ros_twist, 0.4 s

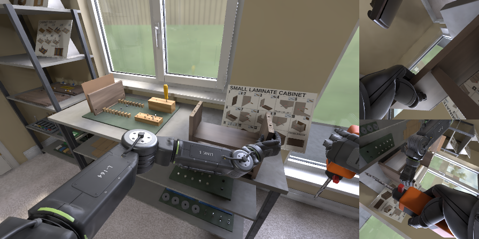R 509 -217 1050, 84 -41 -35, 42 91 -5, 28, tips 13 16 106, 22 66 109, 4 48 100, -10 47 98, -28 70 93. L 674 -97 931, 100 4 4, -4 100 -1, 9, tips 12 -27 104, 17 -48 105, 2 -49 105, -11 -46 102, -25 -49 92. Base. Head 23 32. Camera 136 32 1293, 78 33 -53, 38 -92 0

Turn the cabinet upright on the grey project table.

right_twist: {linear: {x: -0.001, y: -0.001, z: 0.000}, angular: {x: 0.00, y: 0.00, z: 0.00}}
right_gripper: {position: 0.014}
right_thumb: {thumb_x: 0.000, thumb_y: 0.000, thumb_z: 0.000}
right_index: {index_x: 0.000, index_y: 0.000, index_z: 0.000}
right_middle: {middle_x: 0.000, middle_y: 0.000, middle_z: 0.000}
right_ring: {ring_x: 0.000, ring_y: 0.000, ring_z: 0.000}
right_little: {little_x: 0.000, little_y: 0.000, little_z: 0.000}
left_twist: {linear: {x: 0.015, y: 0.092, z: 0.000}, angular: {x: 0.00, y: 0.00, z: 0.01}}
left_gripper: {position: 0.000}
left_thumb: {thumb_x: 0.000, thumb_y: 0.000, thumb_z: 0.000}
left_index: {index_x: 0.000, index_y: 0.000, index_z: 0.000}
left_middle: {middle_x: 0.000, middle_y: 0.000, middle_z: 0.000}
left_ring: {ring_x: 0.000, ring_y: 0.000, ring_z: 0.000}
left_little: {little_x: 0.000, little_y: 0.000, little_z: 0.000}
cmd_vel: {linear: {x: 0.000, y: 0.000}, angular: {z: 0.000}}
head: {pan: 0.00, tilt: 0.00}
